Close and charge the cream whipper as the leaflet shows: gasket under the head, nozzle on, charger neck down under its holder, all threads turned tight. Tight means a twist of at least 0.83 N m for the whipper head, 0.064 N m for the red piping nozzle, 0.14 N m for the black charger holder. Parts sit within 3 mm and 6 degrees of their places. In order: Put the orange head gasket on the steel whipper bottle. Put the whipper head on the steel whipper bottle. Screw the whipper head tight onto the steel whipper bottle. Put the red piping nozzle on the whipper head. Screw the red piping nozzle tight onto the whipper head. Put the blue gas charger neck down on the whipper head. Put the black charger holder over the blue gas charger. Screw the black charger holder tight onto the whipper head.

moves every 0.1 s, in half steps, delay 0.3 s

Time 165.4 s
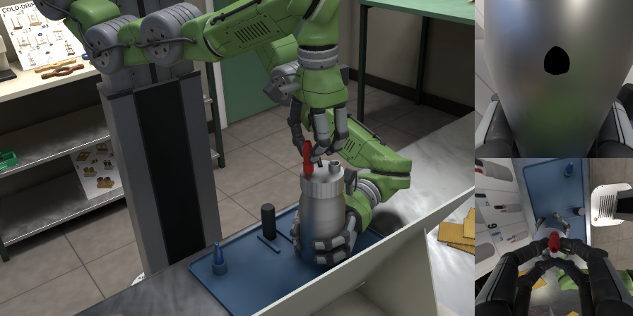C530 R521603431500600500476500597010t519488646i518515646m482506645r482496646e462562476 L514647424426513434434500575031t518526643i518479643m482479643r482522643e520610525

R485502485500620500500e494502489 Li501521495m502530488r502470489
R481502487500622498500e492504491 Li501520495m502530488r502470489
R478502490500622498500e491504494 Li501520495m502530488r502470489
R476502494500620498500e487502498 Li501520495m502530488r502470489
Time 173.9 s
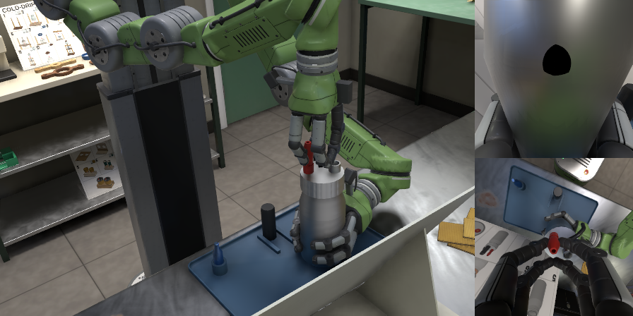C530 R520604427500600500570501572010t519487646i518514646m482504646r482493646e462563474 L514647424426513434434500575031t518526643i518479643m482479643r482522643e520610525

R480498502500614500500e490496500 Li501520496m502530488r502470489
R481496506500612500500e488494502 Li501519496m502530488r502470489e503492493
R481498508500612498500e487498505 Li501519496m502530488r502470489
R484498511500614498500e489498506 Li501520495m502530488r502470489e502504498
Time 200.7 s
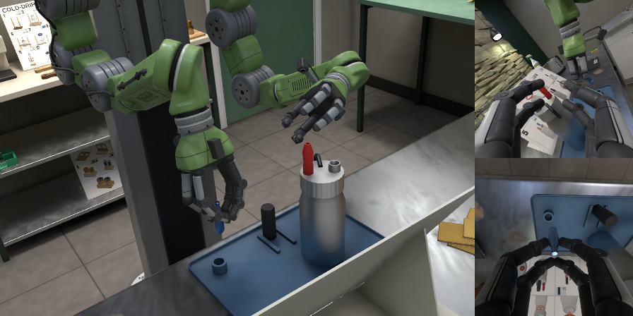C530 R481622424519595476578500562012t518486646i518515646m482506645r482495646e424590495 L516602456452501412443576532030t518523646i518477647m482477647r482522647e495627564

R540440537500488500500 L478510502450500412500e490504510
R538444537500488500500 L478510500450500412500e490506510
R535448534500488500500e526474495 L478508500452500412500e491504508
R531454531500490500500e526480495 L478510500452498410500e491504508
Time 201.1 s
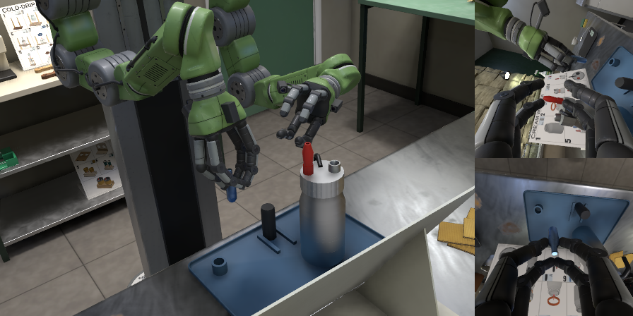C530 R488610431521595478573500568012t518486646i518515646m482506645r482495646e429586494 L511604455452500412499600501030t518523646i518477647m482477647r482522647e493627566

R525460526500492500500 L478510500452500410500e490504510
R520468520502492500500 L480510500452500412500
R515476515 L479508498455500417500
R509482513500496500500 L479508496458500423500
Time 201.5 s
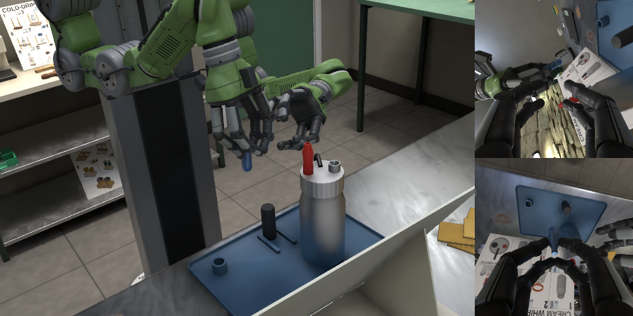C530 R495600437522595479568500574012t518486646i518515646m482506645r482495646e434581494 L507606455452500412558576469030t518523646i518477647m482477647r482522647e491628568

R504490507 L481506496465500436500
L482502493474500452500
L486502493484500473500
L491500494493500487500
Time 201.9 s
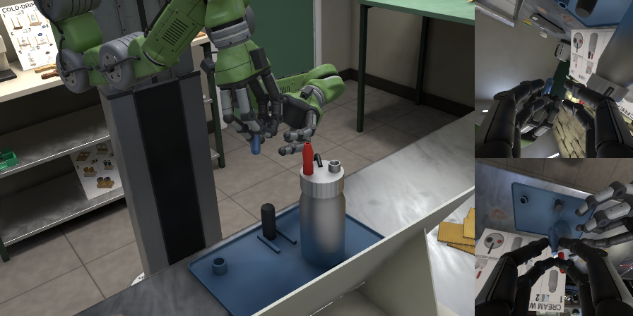C530 R499595440523595480565500576012t518486646i518515646m482506645r482495646e435578494 L503608454452500412586520453030t518523646i518477647m482477647r482522647e489629569

hold
hold
hold
hold
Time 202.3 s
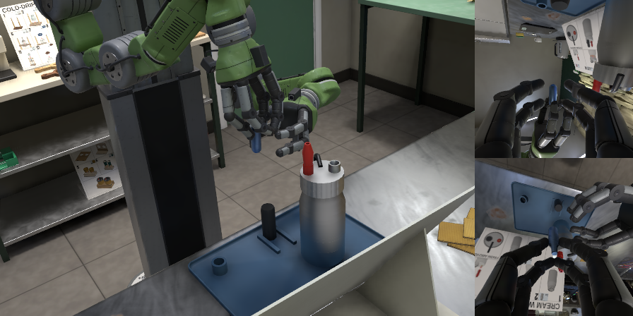C530 R499595440523595480565500576012t518486646i518515646m482506645r482495646e435578494 L501608453452500412588500452030t518523646i518477647m482477647r482522647e490629569

L495500497498500500500
L493500493
R498498500 L489500486496500501500
L486500478494498501500t500498500i500502500m500502500r500499500
L483502475494500501500t500496499i500505498m500506498r500494498
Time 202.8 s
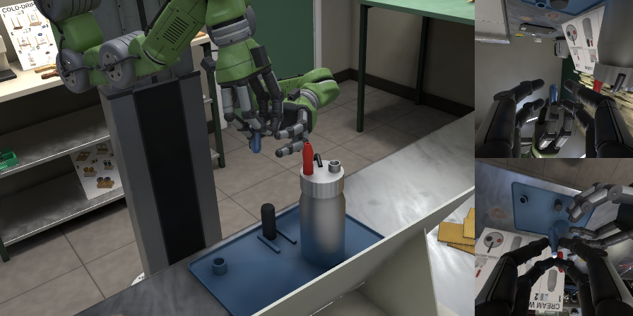C530 R499595440523595480565500576012t518486646i518515646m482506645r482495646e435578494 L500608452452500412588500452030t518523646i518477647m482477647r482522647e490629569

L483502477496500501500t500498500i500502500m500502500r500499500
L484500481t500497499i500505499m500505499r500494499
L487496484t500499501i500500501m500501501r500499501
L492498489t500496501i500503501m500504501r500496501
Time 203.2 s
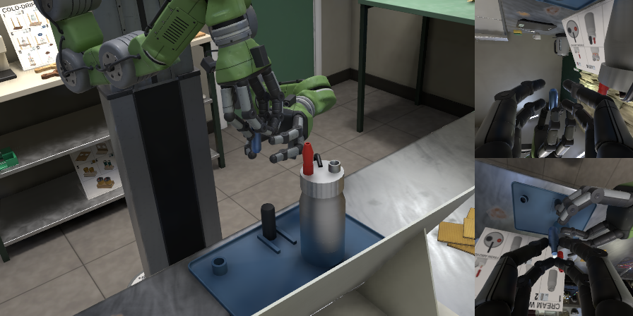C530 R499595440523595480565500576012t518486646i518515646m482506645r482495646e435578494 L497609446452496412588499452024t518520646i518480646m482480646r482520646e491629567

L495498493i500503501m500503501r500496501
Lt500495500i500504500m500505500r500495500
Lt500494500i500505500m500506500r500494500
Lt500494500i500505500m500501500r500499500
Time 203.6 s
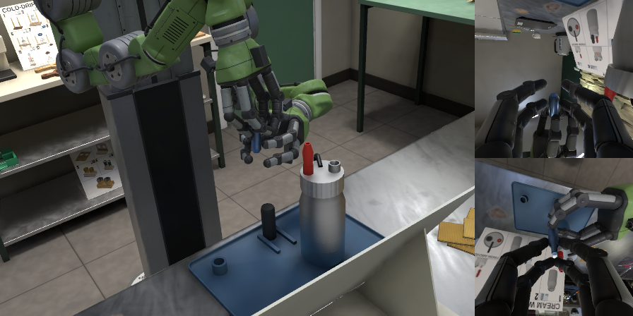C530 R499595440523595480565500576012t518486646i518515646m482506645r482495646e435578494 L496609444452496412588499452019t518517647i518482647m482483647r482516647e491629566

Lt500494500i500505500r500499499
Lt500494500i500505500
Lt500494500i500505500m500501499
Li500505500
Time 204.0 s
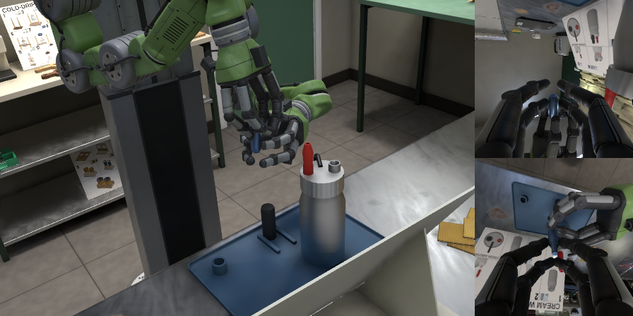C530 R499595440523595480565500576012t518486646i518515646m482506645r482495646e435578494 L496609444452496412588499452006t519510647i518488647m482484648r482516648e491629566

Lt500499499m500502499r500498499
Lt500496497i500506497m500508497r500492497
Lt500491495i500512493m500515494r500486494
Rt500509496i500486494m500488494r500512494 Lt500492497i500510495m500513496r500488496
Rt500503499i500495498m500496498r500504498 Lt500497499i500503498m500506498r500494498
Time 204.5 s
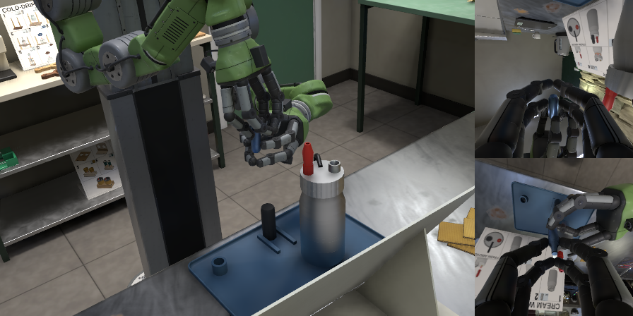C530 R499595440523595480565500576012t518486646i518515646m482506645r482495646e435578494 L496609444452496412588499452000t519506647i518492647m482484647r482516647e491629566

Rt500499500i500501500m500501500r500499500 Lt500498499
Rt500499500i500501500m500501500r500499500
Rt500498500i500502500m500502500r500498500 Lm500506498
Rt500498500i500502500m500502500r500498500 Lt500498499i500503499
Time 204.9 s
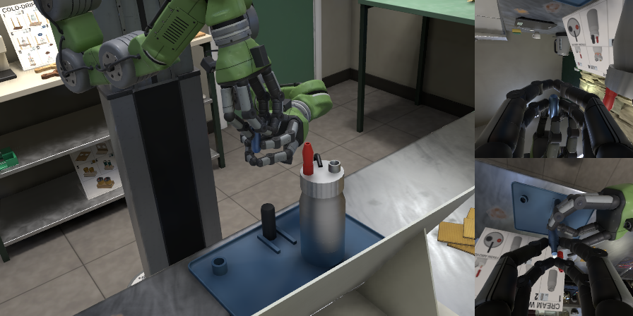C530 R499595440523595480565500576014t518486646i518515646m482506646r482494646e435578494 L496609444452496412588499452000t519505646i518492646m482486647r482515647e491629566

Rt500494500i500506500m500507500r500493500
Rt500492500i500508500m500513500r500486500
Rt500495500i500505500m500513501r500487501
Ri500502500r500490501
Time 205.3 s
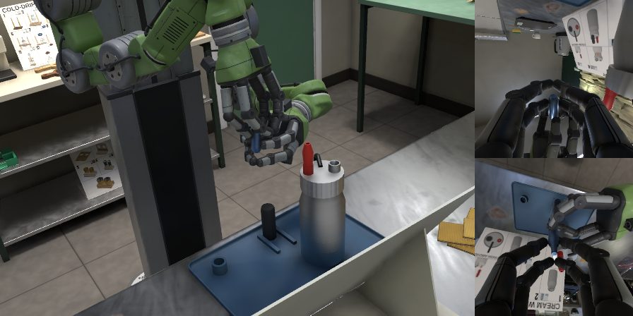C530 R499595440523595480565500576019t518483647i518518646m482509646r482492646e435578494 L496609444452496412588499452000t519505646i518492646m482485647r482515647e491629566

R498498502
R498494502 L498500502
R498488502r500499500 L498502502
R498480502 L498506502
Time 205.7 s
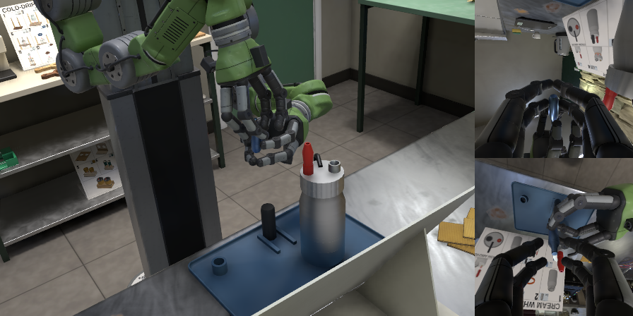C530 R499595440523595480565500576031t518477647i518524646m482522647r482479647e435578494 L496609444452496412588499452000t519505646i518492646m482485647r482515647e491629566

R498474502e507490493 L498508502e500498500
R496468499 L501510506e498498502
R493470495 L504510511502500500500e497500507
R487474484500498500500 L508508519505500503500e496502509
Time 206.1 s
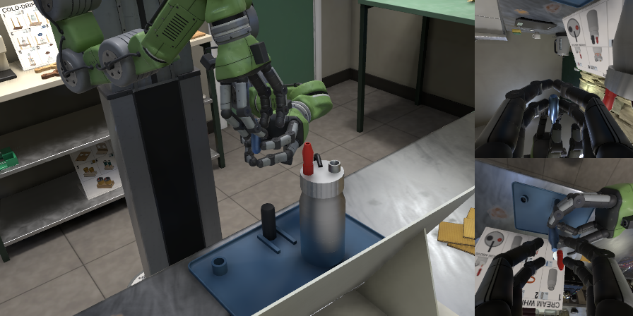C530 R499593440523595481565500576031t518477647i518523646m482522647r482477647e436576494 L496610444452496412588499452000t519505646i518492646m482485647r482515647e491629566

R478484474500496502500 L511502526510500508500e496500511
R468490460501494504500 L514492528517500523500e496498509
R459494449501492506500 L511484524526500538500i500504498e497498505
R459496449501490506500 L508476519534502557500
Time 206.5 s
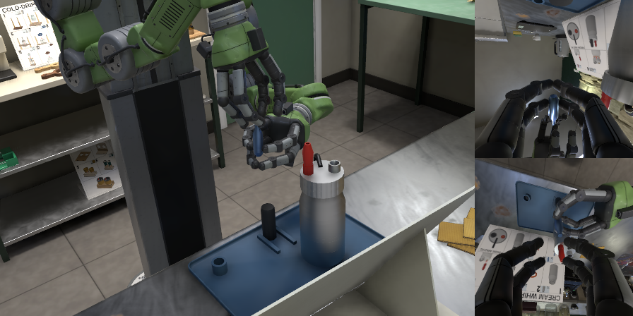C530 R497587438523595481564500577031t518477647i518523646m482522647r482477647e436572492 L497612447452497412588501452000t519505646i518492646m482485647r482515647e490629568

R464500454501488506500 L505470513538502570500
R475500468501490506500 L504468509542500579500
R484498481499492504500 L502464510545500585500
L502464510546502587500
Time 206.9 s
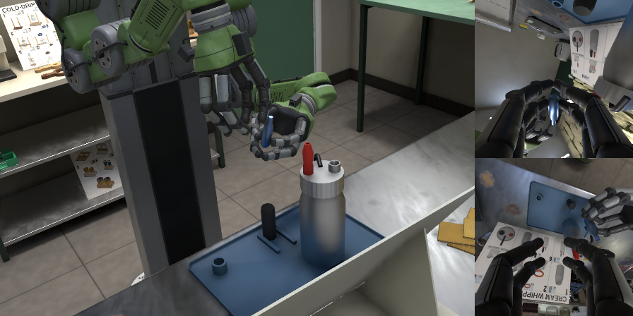C530 R490587428520597483559502581031t518477647i518523646m482522647r482477647e434568486 L500608451452500412581537456000t519505646i518492646m482485647r482515647e490628569

R496498501 L502464510545502585500
R498498502500500500500 L502464508545502583500
L504466507545500585500
L504468507545500585500
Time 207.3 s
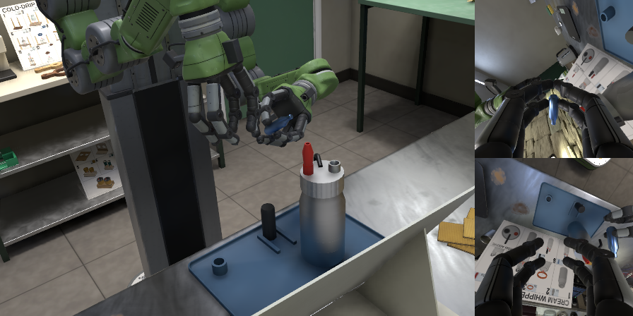C530 R487587424519597484555503583031t518477647i518523646m482522647r482477647e434567485 L501602453452500412543587476000t519505646i518492646m482485647r482515647e490627568

R498498502 L505466505545500585500
L510466498545502585500
L520468488545502585500e524492467
L533468473547502584500e533490453
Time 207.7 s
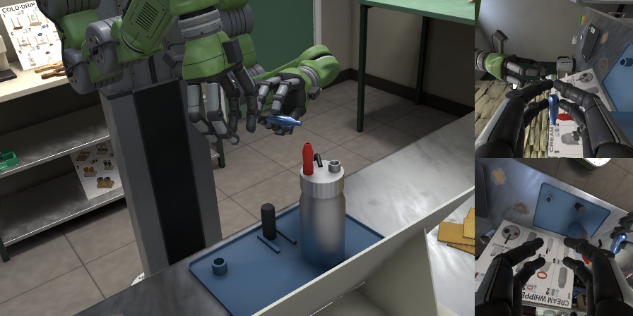C530 R487587424518597484555503583031t518477647i518523646m482522647r482477647e434566484 L502595454452500412485599508000t519505646i518492646m482485647r482515647e491626567

L545470460547502584500e544486442
L553472451545502583500
L557478446544500577500
L555484450537500564500
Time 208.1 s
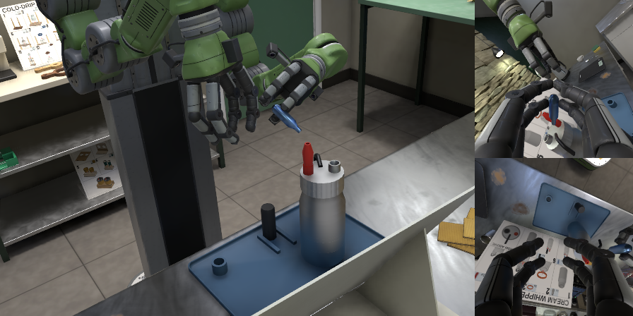C530 R487586424518597484555503583031t518477647i518523646m482522647r482477647e434566484 L507588450451500413434566537000t519505646i518492646m482485647r482515647e498623558

L551494457528500549500
L544508467516500531500i500503499
L537518472509498516500
L531522480505498507500
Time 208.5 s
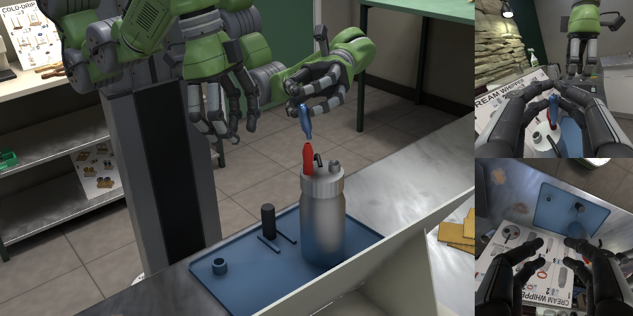C530 R487587424518597484555503583031t518477647i518523646m482522647r482477647e434566485 L518585439450500413414513549000t519505646i518492646m482485647r482515647e508618547

L526518485
L516514491
L509508494
hold
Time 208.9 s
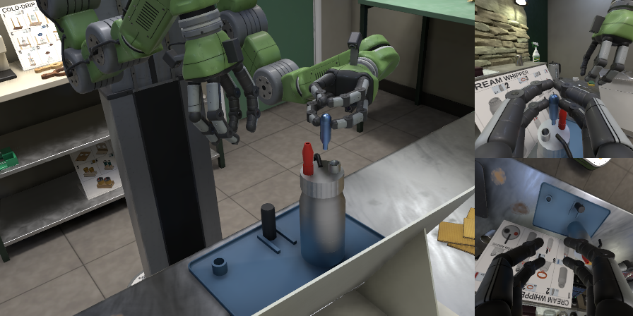C530 R487587424518597484555503583031t518477647i518523646m482522647r482477647e434566485 L526588433450500413413500550000t519505646i518492646m482485647r482515647e512616543

hold
hold
L498502502500500498500
L498506500
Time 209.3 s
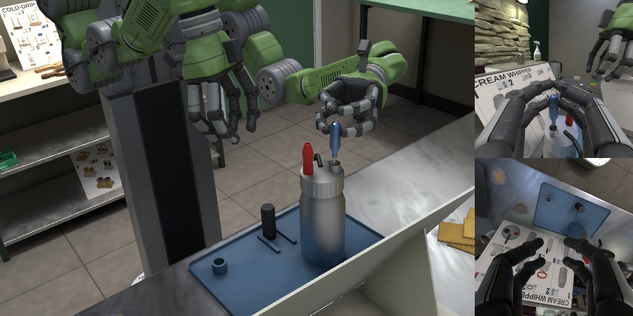C530 R487587424518597484555503583031t518477647i518523646m482522647r482477647e434566485 L528590432450500413413500550000t519505646i518492646m482485647r482515647e512616542

L498510500499500496500
L496512501501500496500
L496514503
L498514502
L498514502
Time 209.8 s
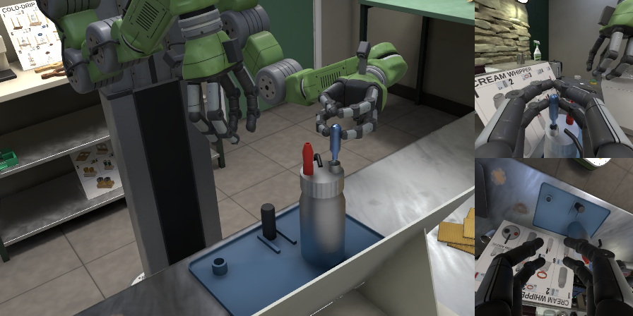C530 R487587424518597484555503583031t518477647i518523646m482522647r482477647e434566485 L528592432450501413413502550000t519505646i518492646m482485647r482515647e512616543

L498514502
L498510500i500504499
L498506500
hold
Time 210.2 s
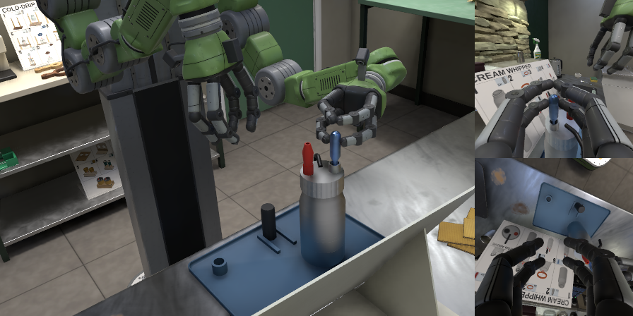C530 R487587424518597484555503583031t518477647i518523646m482522647r482477647e434566485 L528595432450502413413502550000t519505646i518492646m482485647r482515647e512617543

Li500504498
hold
hold
Lt500499499i500502499m500505498r500495498
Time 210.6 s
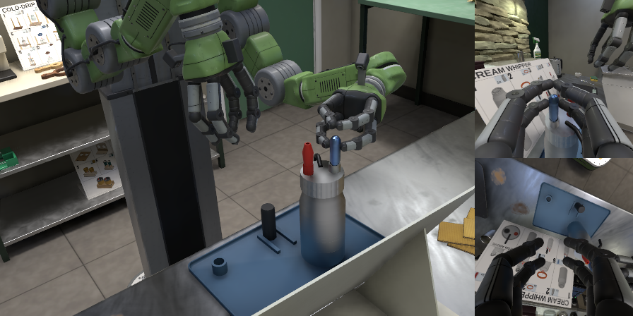C530 R487587424518597484555503583031t518477647i518523646m482522647r482477647e434566485 L528596432450502413413502550000t519505646i518492646m482485647r482515647e512617543

Lt500506500i500495500m500500499r500500499
Lt500514501i500488501m500495500r500504500
Lt500515501i500487501m500494500r500506500
Lm500494500r500506500
Lr500504500
Lm500499500r500501500
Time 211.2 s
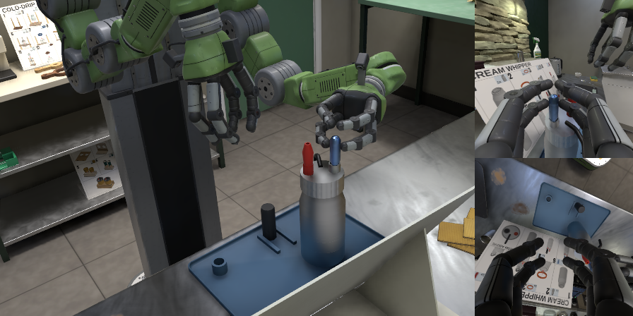C530 R487587424518597484555503583031t518477647i518523646m482522647r482477647e434566485 L528596432450502413413502550018t518517647i518483647m482482646r482518646e512617543

hold
hold
hold
L501498504
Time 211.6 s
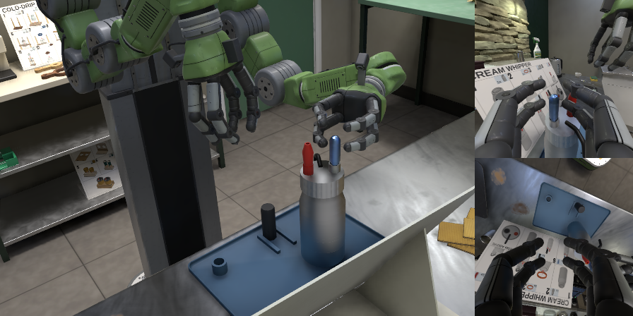C530 R487587424518597484555503583031t518477647i518523646m482522647r482477647e434566485 L528596432450502413413502550027t518521647i518479647m482479646r482521646e512617543

L502498508
L502498512
L505498515t500502500i500498500m500497500r500502500
L508498519500500498500t500508500i500492500m500492500r500508500
L509498523502502498500t500513500i500487500m500487500r500513500
L510500529504504497500t500517500i500483500m500483500r500517500
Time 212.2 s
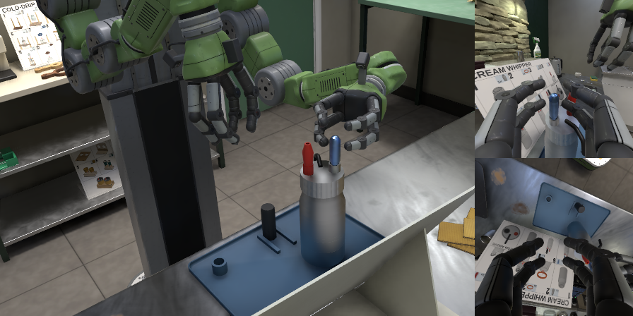C530 R487587424518597484555503583031t518477647i518523646m482522647r482477647e434566485 L529596433450502413413502550027t518521647i518479647m482479646r482521646e512617544

L511500535507506496500t500518499i500482499m500482500r500519500
L511506536507506496500t500518499i500481499m500481500r500519500
L509512535509506496500t500518500i500481500m500481500r500519500
L508522531509506496500t500515500i500483500m500484500r500516500
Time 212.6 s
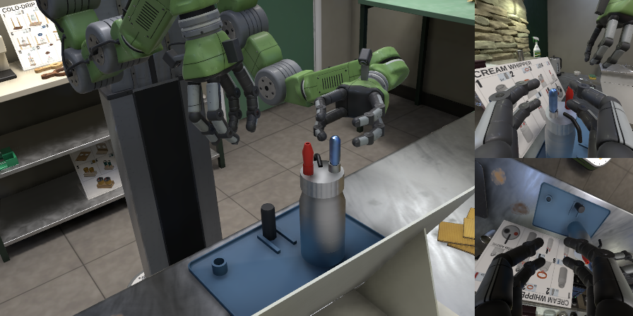C530 R487587424518597484555503583031t518477647i518523646m482522647r482477647e434566485 L531597438449504414414502551056t518537647i518465647m482465647r482535647e512617546

L505528527508508498500t500509500
L504540520506506499500
L500548512504504497500
L499556506504502497500
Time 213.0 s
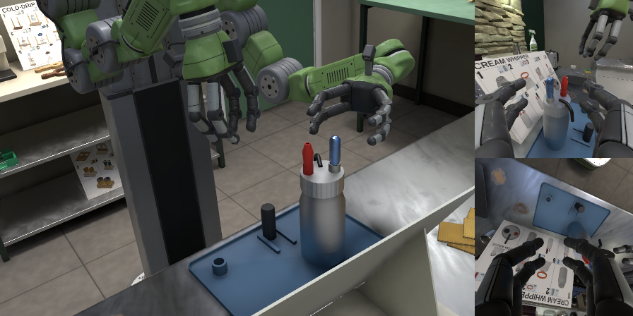C530 R487586424518597484555503583031t518477647i518523646m482522647r482477647e434566485 L533600445446511417416501555099t519558647i518443647m482443647r482557647e513617548

L499560504
L498560502
L496562503
L496562501
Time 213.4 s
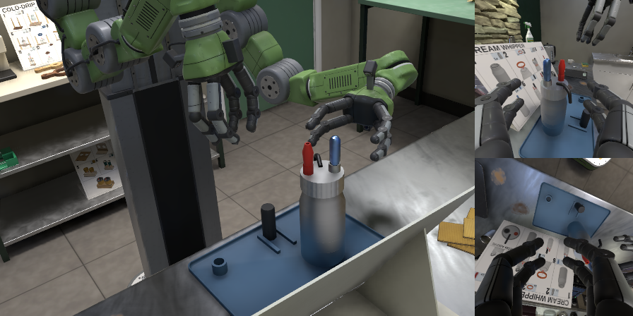C530 R487587424518597484555503583031t518477647i518523646m482522647r482477647e434566485 L534611447444514418418500557104t519560647i518440647m482441647r482560647e513619549

R498500502 L498560498
R498510502 L495552497
R501522504500496502500 L495540497
R502544510501494504500 L495532495
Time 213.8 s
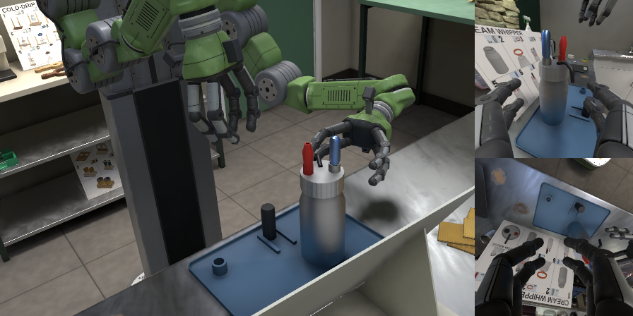C530 R487586424518597484555503583031t518477647i518523646m482522647r482477647e434566485 L533624447444514419418500557104t519560647i518440647m482441647r482560647e511621550

R505562515501490506500 L493524495
R512576528504482507500 L490516492
R520574539504474511500 L487506486
R527564554507464515500 L480504473
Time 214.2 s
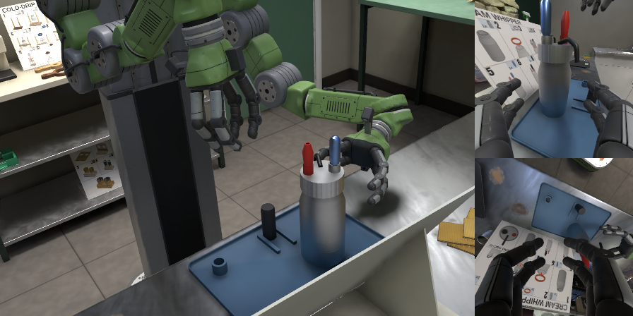C530 R488593425517597485553504585031t518477647i518523646m482522647r482477647e434572486 L533632446444514419418500557104t519560647i518440647m482441647r482560647e511621550

R533554563510460518500 L472506463t500498500i500502500m500501500r500498500
R533554565510460518500 L467510456t500495501i500505501m500504501r500495501
R530560557507464515500 L467510456t500498500i500502500m500501500r500499500
R521570543506474511500 L472506463t500497500i500504500m500504500r500496500
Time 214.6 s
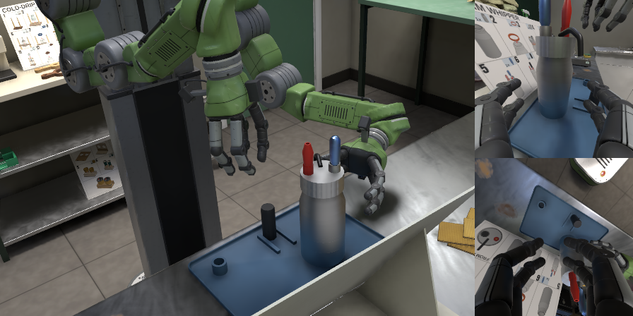C530 R492608434511599492534504594031t518477647i518523646m482522647r482477647e436576490 L530634442444514419418500557104t519560647i518440647m482441647r482560647e511621547

R514576528505482507500 L476504470t500500499i500500499m500500499r500500499
R505568517503490504500 L482502479t500497500i500504500m500503500r500497500
R502554510502494500500 L489500488t500497500i500504500m500504500r500496500
R499534506 L493500497t500496500i500505500
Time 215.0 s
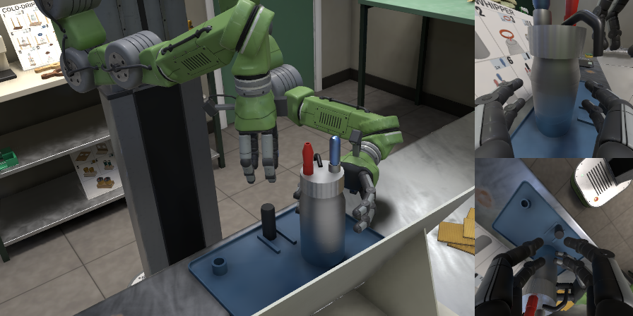C530 R498621444501600499512501599031t518477647i518523646m482522647r482477647e440580492 L524637433443514419418500557096t519556647i518444647m482444647r482556647e510620544

R498518502 Lt500497500i500505500m500504500r500496500
R498506502 Lt500497500i500505500m500504500r500496500
L498498500i500505500m500504500r500496500
Lt500498500i500505500m500504500r500496500
